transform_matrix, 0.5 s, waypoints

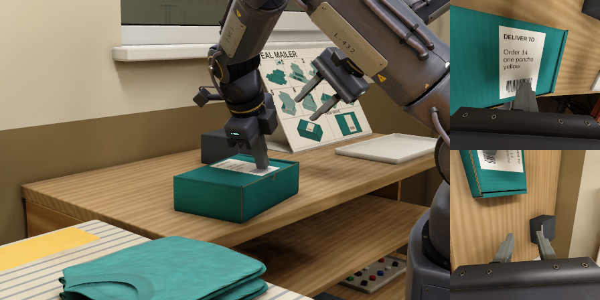R 462 -168 167, 71 1 -71, 71 0 71, 40. L 478 -2 80, 0 -47 -88, 1 -88 47, 0. Base. Camera -40 959 326, 52 -83 -20, -85 -53 1
right matrix: -0.007 0.707 0.707 0.462 1.000 0.000 0.010 -0.168 0.007 0.707 -0.707 0.167; gripper: 0.040
left matrix: 1.000 0.011 -0.003 0.478 0.008 -0.882 -0.472 -0.002 -0.007 0.472 -0.882 0.080; gripper: 0.000
base: 0.000 0.000 0.000

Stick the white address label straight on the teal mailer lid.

right matrix: -0.007 0.707 0.708 0.462 1.000 0.000 0.010 -0.168 0.007 0.708 -0.707 0.168
left matrix: 1.000 0.009 0.000 0.478 0.009 -0.939 -0.343 0.070 -0.003 0.342 -0.940 0.155; gripper: 0.040
